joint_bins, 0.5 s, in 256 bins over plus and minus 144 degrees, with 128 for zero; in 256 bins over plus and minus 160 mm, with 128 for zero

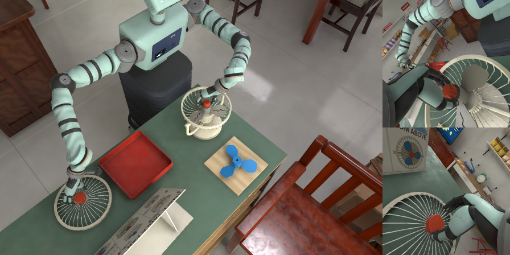R joints 79 110 -92 77 -121 65 -123, 415 -735 93, 0 0 -100, 23 -97 0, 58, tips 13 4 105, 18 75 106, 3 75 106. L joints 100 23 -55 66 147 -105 -25, 491 -90 182, 0 0 -100, 56 83 0, 36, tips 12 -15 105, 18 -64 106, 3 -64 105. Torso joints 175. Base. Camera 1000 -688 1230, -38 37 -85, 69 72 1

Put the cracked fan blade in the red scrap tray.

128 128 128 128 128 128 128 185 128 128 128 128 128 128 128 128 128 128 129 128 129 127 129 129 32 128 120 128 128 133 127 128 135 128 128 128 128 128
